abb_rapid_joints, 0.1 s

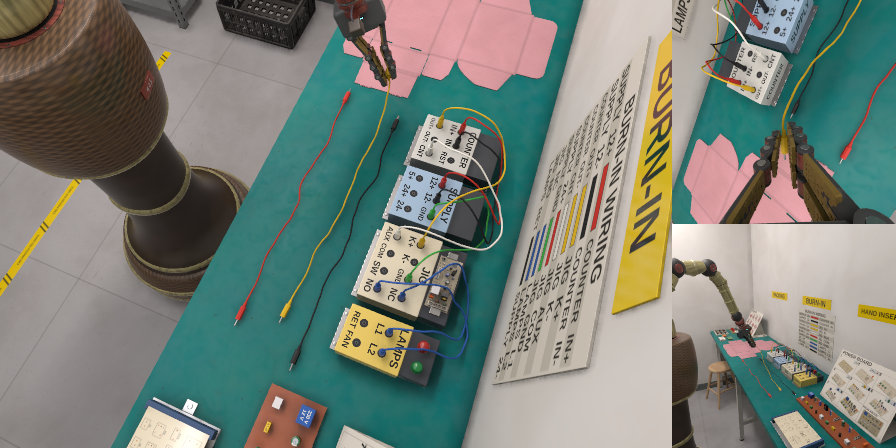R joints -14 35 42 77 -73 16 -16, 711 102 129, 41 -16 -90, -90 -21 -38, 10. Torso joints 404. Base. Camera 711 -587 895, -8 38 -92, 99 11 -5
MoveAbsJ [-14.3,34.5,41.9,76.6,-73.0,15.6,-16.1], vmax, fine, tool0;
g_MoveTo 9.8;
Set_torso [403.9];
Set_base [0.0,0.0,0.0];

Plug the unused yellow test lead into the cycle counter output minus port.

MoveAbsJ [-15.8,25.2,60.6,65.4,-96.7,20.8,-2.9], vmax, fine, tool0;
g_MoveTo 0.0;
Set_base [0.0,-0.1,0.0];
